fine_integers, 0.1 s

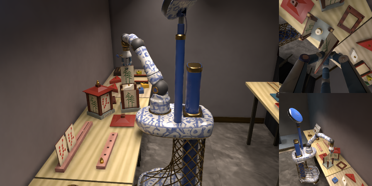R 358 -427 356, -1 1 -100, 27 -96 -1, 0, tips 0 -9 146, 5 5 146, -5 5 145. Base. Camera 6 1474 920, 12 -91 -39, -99 -12 -3
35759,-42696,35588,-30983,-4243,78,0,0,-925,14567,476,452,14565,-502,452,14527,0,0,0

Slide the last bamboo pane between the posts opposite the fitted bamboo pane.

35750,-42704,35405,-30994,-4261,68,3961,0,1968,12518,-2789,-1586,11283,2762,-1559,11186,20,-18,0
